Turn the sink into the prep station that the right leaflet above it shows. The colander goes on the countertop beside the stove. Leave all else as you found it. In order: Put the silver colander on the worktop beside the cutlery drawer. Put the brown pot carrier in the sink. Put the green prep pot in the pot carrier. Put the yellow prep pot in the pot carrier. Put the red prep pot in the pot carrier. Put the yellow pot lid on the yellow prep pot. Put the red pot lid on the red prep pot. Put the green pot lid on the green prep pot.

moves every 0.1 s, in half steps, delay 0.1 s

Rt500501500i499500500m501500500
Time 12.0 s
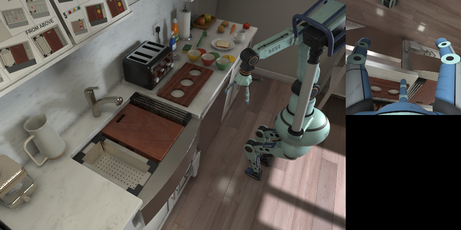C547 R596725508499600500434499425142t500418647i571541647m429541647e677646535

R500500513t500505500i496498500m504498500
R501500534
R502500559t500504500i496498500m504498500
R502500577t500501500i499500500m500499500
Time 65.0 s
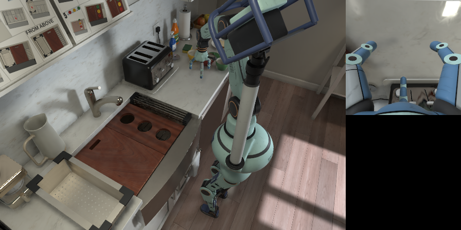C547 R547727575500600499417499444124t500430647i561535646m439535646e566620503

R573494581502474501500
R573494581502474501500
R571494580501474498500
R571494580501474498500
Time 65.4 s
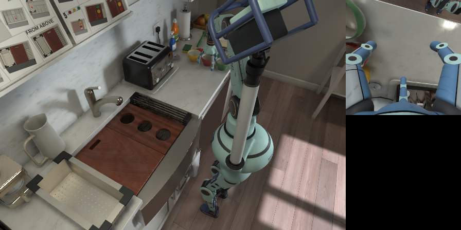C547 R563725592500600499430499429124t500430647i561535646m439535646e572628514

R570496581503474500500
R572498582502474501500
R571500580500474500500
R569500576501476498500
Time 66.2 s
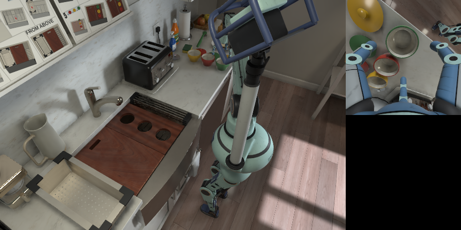C547 R589724621500600499458499409124t500430647i561535646m439535646e585655535

R505500506
hold
R500500500
hold
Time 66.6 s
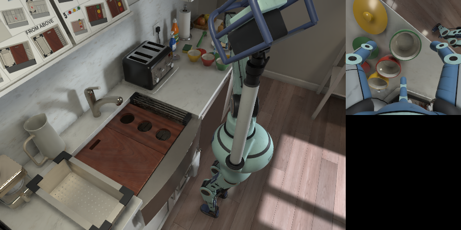C547 R590724622500600500458500409124t500430647i561535646m439535646e586656536

hold
hold
R501518496500506500500t500504500i496498501m504498501
R501538491500510500500t500511501i488493502m512493502
R502552490500512500500t500505500i495497501m505497501
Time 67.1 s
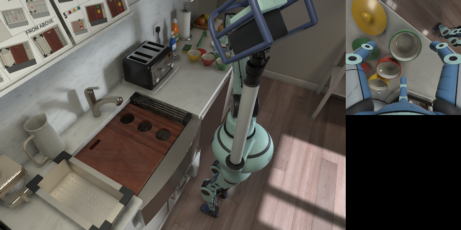C547 R590728621500600500455500411116t500434647i557533647m443533647e586655536

R503556492500510500500t500509501i488493501m512493501
R502556497t500496499i504502499m496502499
R501548498i505503499
R500538497
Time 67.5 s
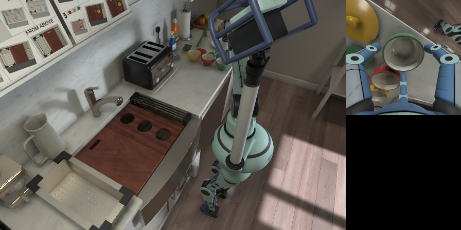C547 R591740620500600499451500413110t500436647i554531648m446531648e586657537

R498530499
R500516500
R500506500
hold
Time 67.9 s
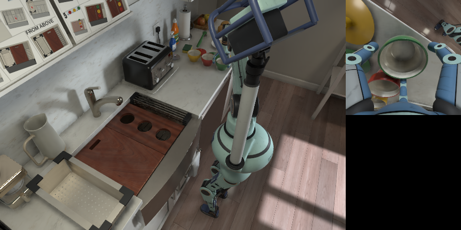C547 R590744620500600500451500413116t500434646i557533647m443533647e586658537

R500500500
Rt500509501i496497500m504498500
Rt500515501i490494500m510495500
Rt500513500m510494500
Rt500501500i490495500m510494500
Ri494496500m506496500
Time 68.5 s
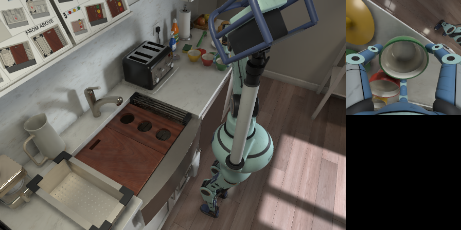C547 R591744620500600500451500413100t500443647i551529647m449530647e585659537

Rt500511500i479488499m520488499
Rt500525497i467481494m534481494
Rt500528496i463480492m537480492
hold
hold
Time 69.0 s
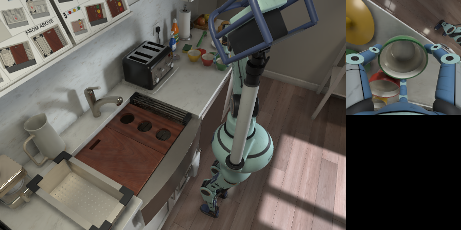C547 R591744620500600500451500413097t500443647i549528647m451528647e585658537

Rm536479492
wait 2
R500474500
R500448500
R498420499
R493408493
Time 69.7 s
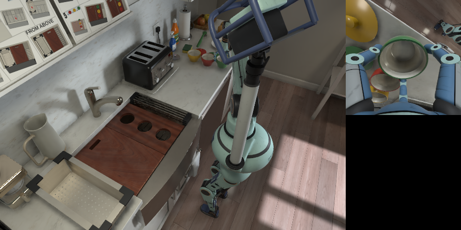C547 R590734620500600500451500413097t500443647i549528647m451528647e585655535

R469420471t500526497i465479492
R445448446
R429476430
R423492421
